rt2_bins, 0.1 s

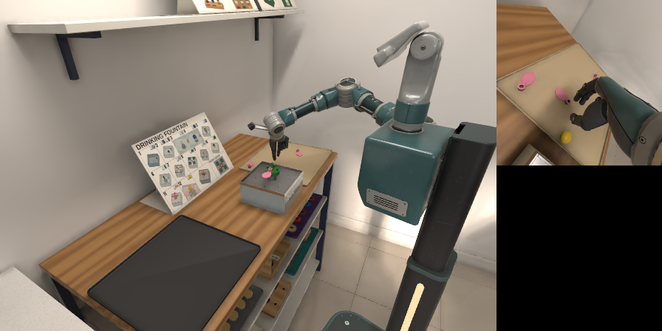R 597 -151 966, -1 0 -100, 44 -90 -1, 26, tips 15 26 125, 24 67 125, 6 67 125, -10 40 66, -21 39 60. Base. Camera -127 785 1565, 61 -63 -48, -73 -68 -3

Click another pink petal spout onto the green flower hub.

0 132 122 123 128 127 116 188 128 128 128 128 128 128 128 128 128 128 128 128 128 128 128 128 128 128
